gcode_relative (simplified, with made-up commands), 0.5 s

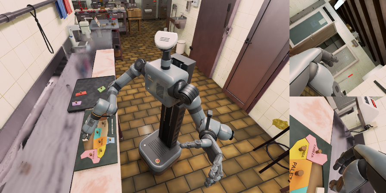R 633 -50 125, 26 -35 -90, 81 58 1, 25, tips 17 26 124, 25 67 125, 6 67 125, -13 40 67. L 396 503 437, 97 -18 17, -16 -98 -12, 96, tips 17 13 122, 29 -106 123, 6 -107 125, -18 -107 121. Base. Camera 638 558 874, -45 -60 -66, -80 60 -1

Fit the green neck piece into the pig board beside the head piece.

T1 G91 G1 X-56.0 Y-103.5 Z27.2 A-0.1 B-0.9 C12.8 S24.8
